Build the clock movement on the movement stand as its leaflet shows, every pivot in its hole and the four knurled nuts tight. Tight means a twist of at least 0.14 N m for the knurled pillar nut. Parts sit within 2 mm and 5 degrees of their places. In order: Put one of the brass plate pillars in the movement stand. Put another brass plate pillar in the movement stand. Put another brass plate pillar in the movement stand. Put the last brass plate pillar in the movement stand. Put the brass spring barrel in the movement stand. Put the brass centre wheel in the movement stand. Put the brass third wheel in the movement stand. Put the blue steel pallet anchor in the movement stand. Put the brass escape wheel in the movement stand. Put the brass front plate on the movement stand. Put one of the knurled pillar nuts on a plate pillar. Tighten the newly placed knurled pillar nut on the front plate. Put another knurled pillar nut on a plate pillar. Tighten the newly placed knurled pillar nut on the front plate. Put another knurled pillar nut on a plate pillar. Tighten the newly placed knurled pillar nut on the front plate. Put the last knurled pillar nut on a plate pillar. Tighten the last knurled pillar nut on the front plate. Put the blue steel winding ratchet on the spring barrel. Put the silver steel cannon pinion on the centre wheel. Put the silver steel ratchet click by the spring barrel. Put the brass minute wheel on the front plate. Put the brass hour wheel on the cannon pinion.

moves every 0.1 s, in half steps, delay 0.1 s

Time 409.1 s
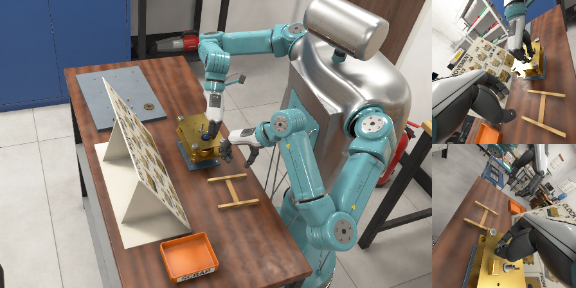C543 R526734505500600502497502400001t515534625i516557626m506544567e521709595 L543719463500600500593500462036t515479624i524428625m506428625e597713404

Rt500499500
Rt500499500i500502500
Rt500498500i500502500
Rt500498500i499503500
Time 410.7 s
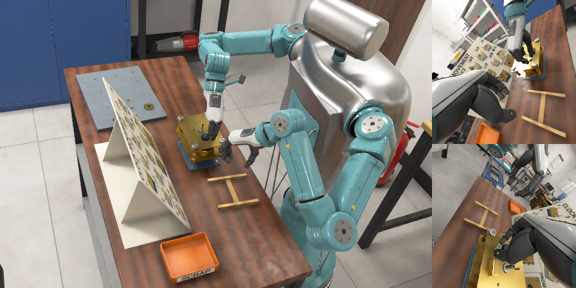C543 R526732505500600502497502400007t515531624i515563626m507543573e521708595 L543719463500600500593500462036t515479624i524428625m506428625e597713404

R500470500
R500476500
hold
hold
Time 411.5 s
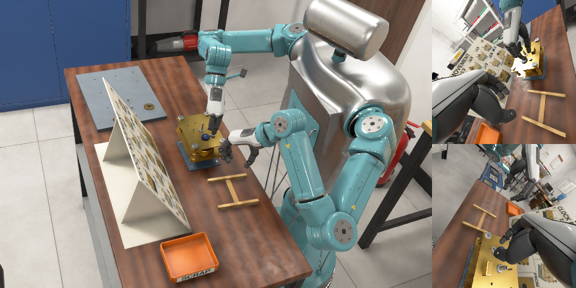C543 R527730505500600502497502400007t515531624i515563626m507543574e521708595 L543719462500600500593500462036t515479624i524428625m506428625e597713404

R500526500
R500514500
hold
hold
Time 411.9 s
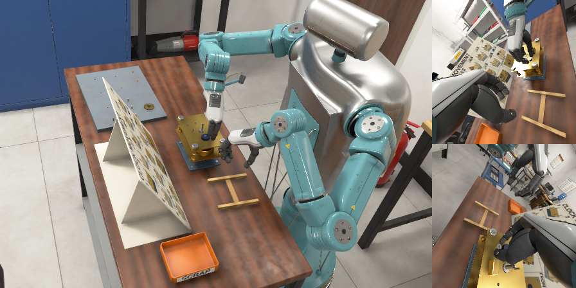C543 R526734505500600502497502400007t515531624i515563626m507543574e522709595 L543719463500600500593500462036t515479624i524428625m506428625e597713404

Rt500502500i500496500
Rt500504500i501494500
Rt500504500i501493499
Rt500504500i501493499
Rt500501499i500497499
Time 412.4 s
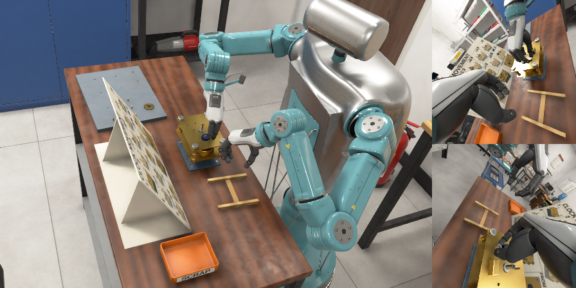C543 R526734505500600502497502400002t515533624i516558626m507543574e522709595 L543719463500600500593500462036t515479624i524428625m506428625e597713404

Rt501505498i501494498m500500498
Ri501495498m500500497
Rm500500497
Rt500505499m500500497
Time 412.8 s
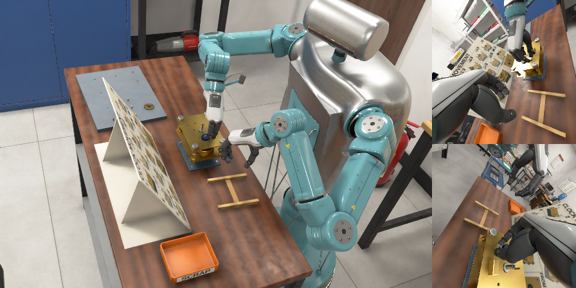C543 R526734505500600502497502400001t516534624i516556625m507544571e522709595 L543719463500600500593500462036t515479624i524428625m506428625e597713404

Rm500500497
Rm500500497
hold
R500500500500506500500m500500498
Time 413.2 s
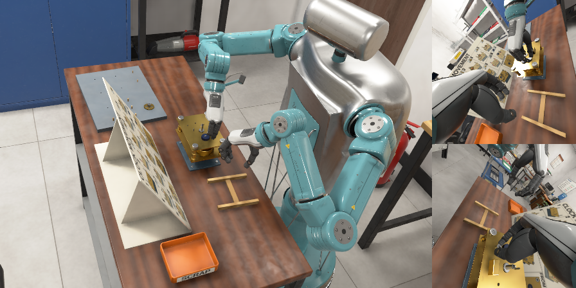C543 R526734505500600502497502400001t515534624i516556625m507544568e522709595 L543719463500600500593500462036t515479624i524428625m506428625e597713404

R500500500500512500500
R500500500500516500500
R500500500500514500500
R500500500500508500500
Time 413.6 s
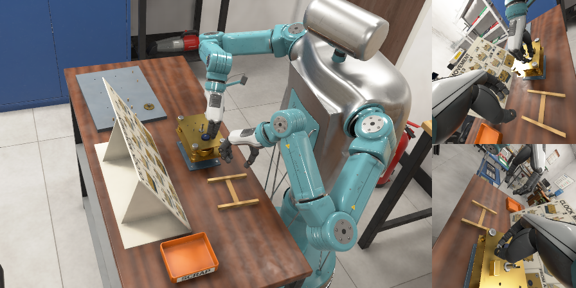C543 R526734505500600502489502401001t515534624i516556625m507544567e522710595 L543719463500600500593500462036t515479624i524428625m506428625e597713404

hold
hold
Rt500504499i500496499
Rt500501500i500499500
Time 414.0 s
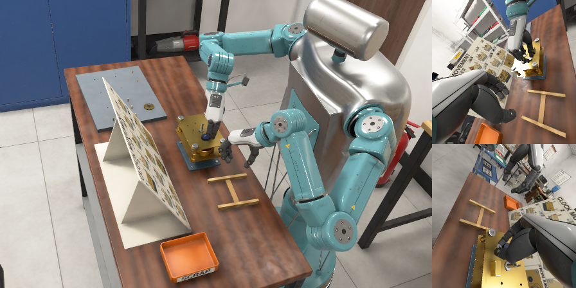C543 R526734505501600502486502401001t515534624i516556625m507544567e522710595 L543719463500600500593500462036t515479624i524428625m506428625e597713404

Rt500499500i500501500
Rt500499500i500501500
Rt500498500i500502500
Rt500497500i500503500
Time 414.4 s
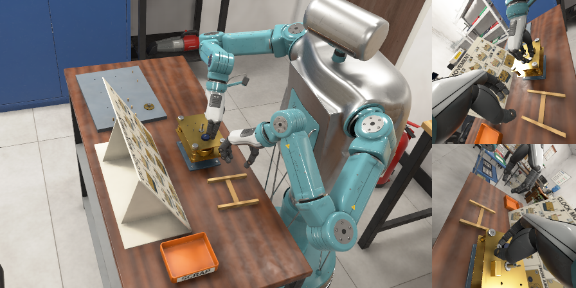C543 R526734505501600502487502401004t515532624i516558626m507544567e522710595 L543719463500600500593500462036t515479624i524428625m506428625e597713404

hold
Rt500499500i499504500m500500502
Rt500501500m500499504
Rm500498504
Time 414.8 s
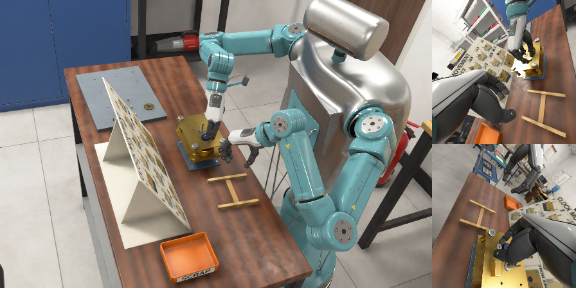C543 R526734505500600502487502401008t515530624i516562626m507543569e522710595 L543719463500600500593500462036t515479624i524428625m506428625e597713404

Rm500499503
Rm500500502
Rm500501502
R500498500
R500488500m499501502
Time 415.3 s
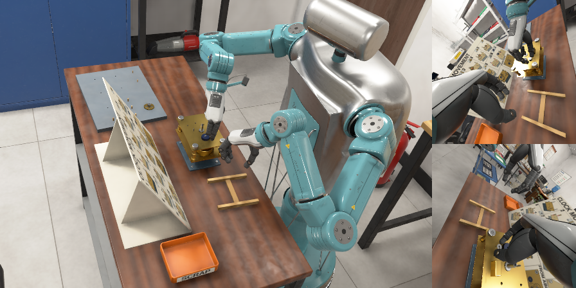C543 R526734505501600502487502401007t515531624i515563626m507543573e522710595 L543719463500600500593500462036t515479624i524428625m506428625e597713404

R500476500
R500472500e492476497
R500472500e494478496
hold
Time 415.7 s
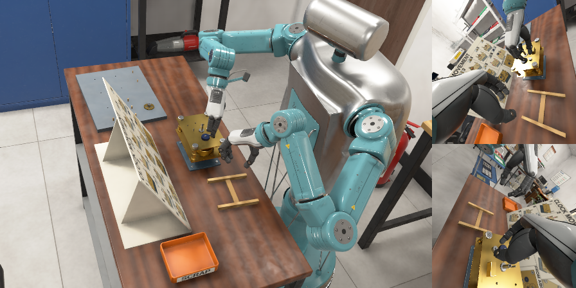C543 R526729505500600502487502401007t515531624i515563626m506543574e520706595 L543719463500600500593500462036t515479624i524428625m506428625e597713404

R500494500
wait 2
Rt500499500i500502500
Rt500490502i499513502
Rt500475502i499528501
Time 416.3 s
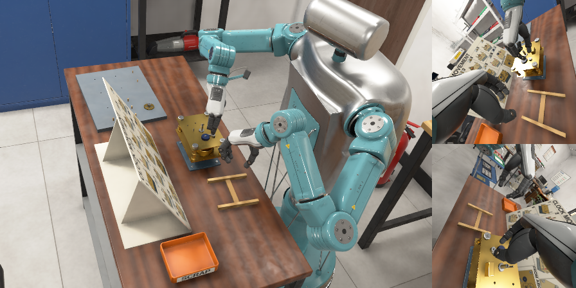C543 R526728505501600502487502401008t515530624i515564626m506544574e520706594 L543719463500600500593500462036t515479624i524428625m506428625e597713404

Rt500465500i499536499
Rt500467497i501529496
hold
hold
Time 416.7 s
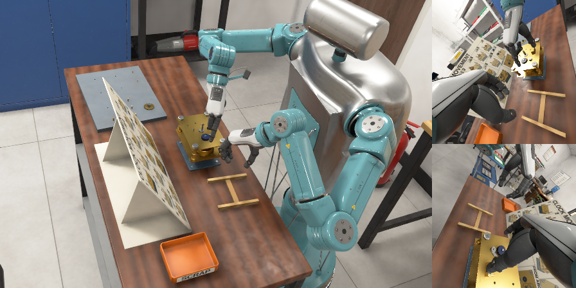C543 R526728505500600502487502401068t515491624i515604624m506544574e520706594 L543719462500600500593500462036t515479624i524428625m506428625e597713404

hold
hold
hold
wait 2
R489496511500502500500t500504501i499490502
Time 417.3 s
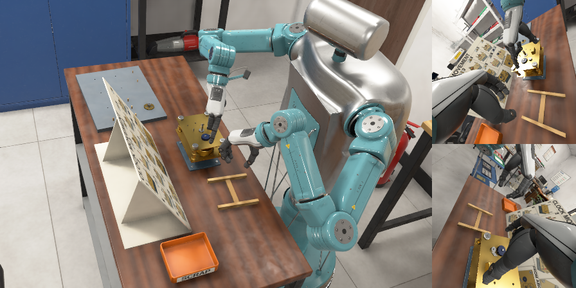C543 R526728505501600502487502401071t515488623i515605624m506544574e520706594 L543719463500600500593500462036t515479624i524428625m506428625e597713404

R476494525500504500500t500509501i499484500
R454498547498508501500t500514501i500484496
R437504563498510501500t500512499i500488490
R426506573496512502500t500511493i501489484
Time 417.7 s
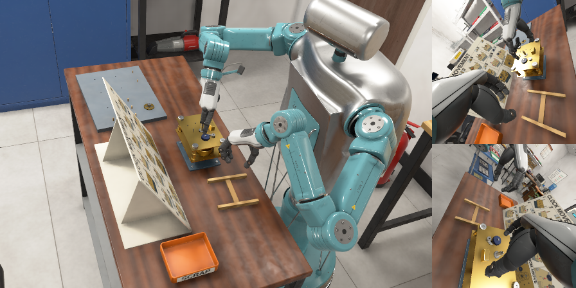C543 R517727514500600501481501402048t515502624i515585620m506544574e523705604 L543719462500600500593500462036t515479624i524428625m506428625e597713404

R424508579496514502500t500511486i501489487
R422508579496514502500t501511484i502490493
R422508579496512502500t501510488i501490498
R422508579496512502500t501512494i500495500
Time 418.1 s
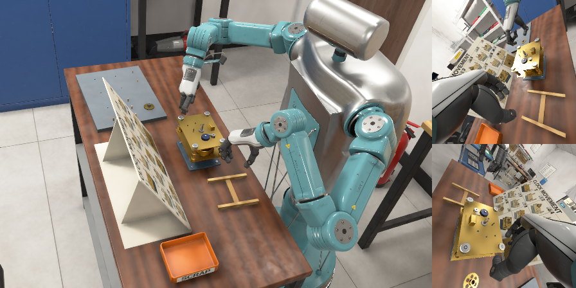C543 R501729530499600498472498404027t516516608i517572608m506544574e529705618 L543719463500600500593500462036t515479624i524428625m506428625e597713404

R422506579498514501500t501510498i501495500
R423508577498514501500t500504500i500499500
R423510577496514502500t500499500i501497499m500500498
R423516577496514502500t500499500i500498500m501500500
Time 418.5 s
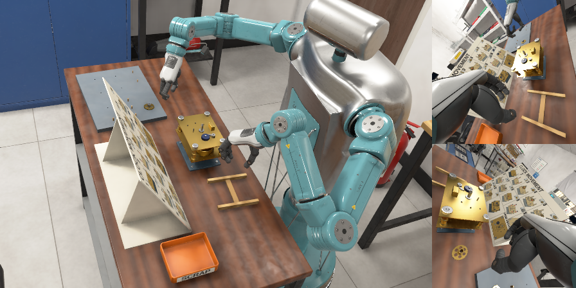C543 R484731546499600496463495407017t517524607i517568607m506544574e534704626 L543719462500600500593500462036t515479624i524428625m506428625e597713404

R428524573496514502500t501503500m500500501e515494520
R442530558497512503500
R457536543499508503500t500500499i500499500
R471546529t500502499i501497499m500500498
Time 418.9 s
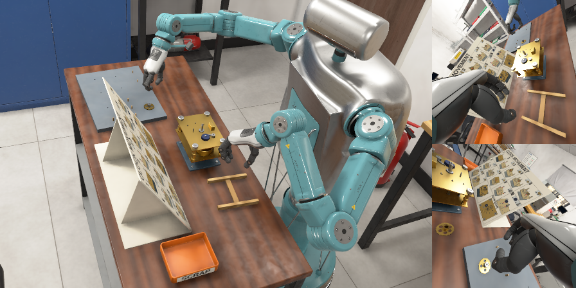C543 R471737559497600493455493411014t517526606i517566608m506543574e536704628 L543719463500600500593500462036t515479624i524428625m506428625e597713404

R482554518t500499500i500499500m501500500
R491560510t500502500i500498499m500500499
R497560503i499501500m500500501
R500554500t500502500
